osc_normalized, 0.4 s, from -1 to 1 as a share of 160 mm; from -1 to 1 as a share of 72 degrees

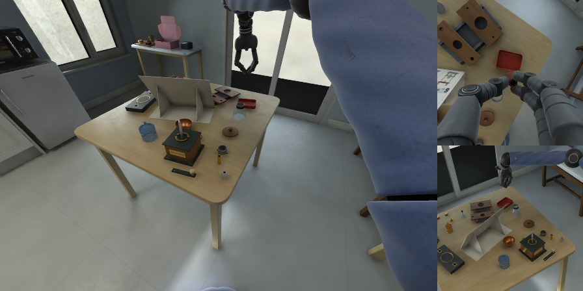R 1093 -183 248, 19 -16 -97, -9 -98 15, 3, tips 0 -13 176, 15 14 177, -15 12 178. Base. Camera 141 -5 554, 74 -2 -68, -3 -100 0

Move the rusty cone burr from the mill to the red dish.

[0.177, -0.144, -0.523, -0.008, -0.024, 0.037, 1.00, 0.000, 0.000, 0.000, 0.000, 0.000, 0.000, 0.000, 0.000, 0.000, 0.000, 0.000, 0.000]
